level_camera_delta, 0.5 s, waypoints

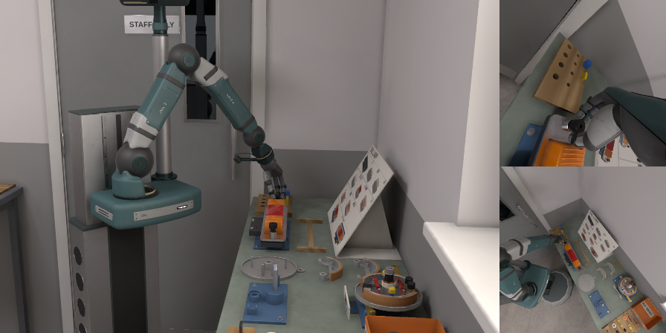R 99 555 1892, 17 93 -32, 53 19 83, 27, tips 15 26 124, 24 69 125, 6 67 126. Base. Camera 627, 0 23 97, 100 -1 0

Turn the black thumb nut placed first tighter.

R499500501500500500477t503527491i498485496m499484494 B500500500
